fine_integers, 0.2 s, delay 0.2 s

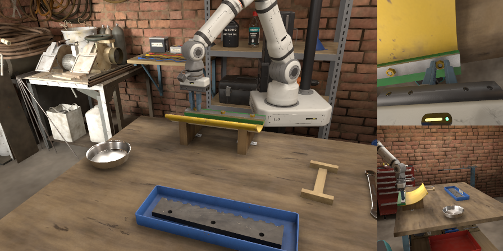R 329 -410 100, 0 1 -100, -41 -91 -1, 16. Base. Camera 1416 -352 529, -90 -7 -43, -6 100 -4
32859,-40998,9959,-30645,6592,48,1617,0,0,0

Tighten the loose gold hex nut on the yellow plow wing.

32780,-41020,9946,-29288,11382,6,3117,9,0,1
